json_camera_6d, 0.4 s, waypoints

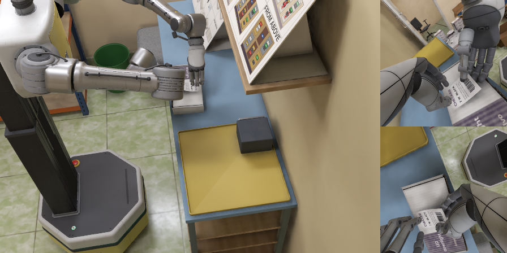R -47 -178 1830, 74 -11 66, -28 84 47, 22, tips 15 31 134, 25 70 136, 6 69 135, -11 71 131. L 19 -196 1826, 6 66 75, -4 -75 66, 23, tips 15 -31 135, 25 -70 136, 6 -70 135, -11 -71 131. Base. Camera 2170, -6 -64 -77
{"right": {"position": [-0.047, -0.178, 1.830], "rotation": [0.605, 0.533, -0.592, -0.283, 0.839, 0.466], "gripper": 0.022, "thumb": [0.015, 0.031, 0.134], "index": [0.025, 0.070, 0.136], "middle": [0.006, 0.069, 0.135], "ring": [-0.011, 0.071, 0.131]}, "left": {"position": [0.019, -0.196, 1.826], "rotation": [-0.997, 0.073, 0.016, -0.044, -0.751, 0.659], "gripper": 0.023, "thumb": [0.015, -0.031, 0.135], "index": [0.025, -0.070, 0.136], "middle": [0.006, -0.070, 0.135], "ring": [-0.011, -0.071, 0.131]}, "base": [0.000, 0.000, 0.000]}

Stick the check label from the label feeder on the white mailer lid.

{"right": {"position": [-0.048, -0.177, 1.831], "rotation": [0.607, 0.534, -0.588, -0.285, 0.838, 0.466], "gripper": 0.024, "thumb": [0.015, 0.030, 0.134], "index": [0.025, 0.070, 0.135], "middle": [0.007, 0.072, 0.135], "ring": [-0.011, 0.071, 0.131]}, "left": {"position": [0.019, -0.196, 1.829], "rotation": [-0.997, 0.074, 0.017, -0.045, -0.751, 0.658], "gripper": 0.023, "thumb": [0.016, -0.031, 0.135], "index": [0.025, -0.070, 0.136], "middle": [0.006, -0.070, 0.135], "ring": [-0.011, -0.071, 0.131]}, "base": [0.000, 0.000, 0.000]}
